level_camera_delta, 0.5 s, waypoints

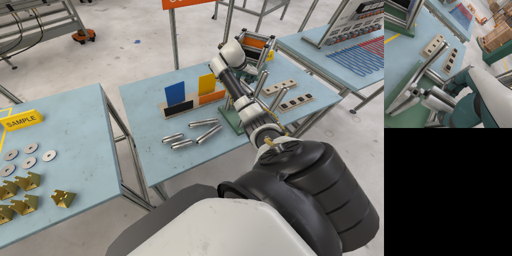R 248 501 612, 5 100 -3, 90 -4 43, 22, tips 14 26 124, 23 63 125, 6 63 125, -10 42 56, -22 42 51. Base. Head -35 55. Camera 766, 0 82 57, 100 0 0

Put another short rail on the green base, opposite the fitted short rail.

R501661501501505501485t502517496i499490497m500491497r500501500l500500500 B500500500 E500500
